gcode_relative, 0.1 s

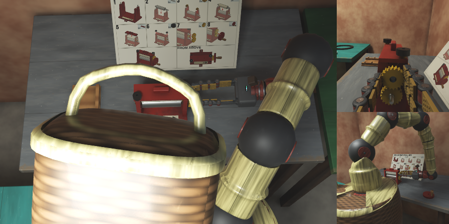R 465 -85 114, 22 97 -10, 97 -22 9, 38. Base. Camera -95 162 1414, 37 -10 -92, -25 -97 0

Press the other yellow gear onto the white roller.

G91 G1 X0.9 Y3.6 Z0.0 A0.0 B0.0 C0.0 S29.1
